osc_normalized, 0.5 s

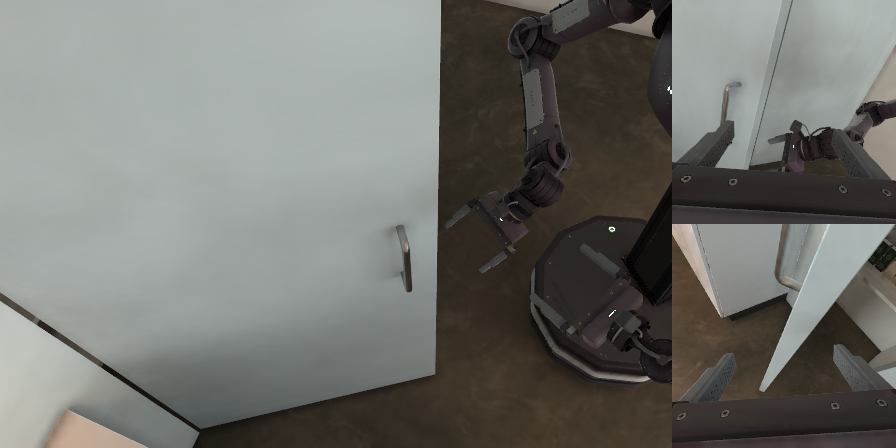R 530 -45 950, 74 -1 -67, 23 -94 26, 110. L 475 176 1201, 29 -95 -12, -93 -31 20, 110. Camera 880 523 2344, -7 -47 -88, -92 36 -12

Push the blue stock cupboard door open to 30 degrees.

[0.247, 0.525, -0.378, -0.218, 0.013, -0.083, -1.00, 0.000, 0.003, 0.000, 0.000, 0.000, 0.000, -1.00]
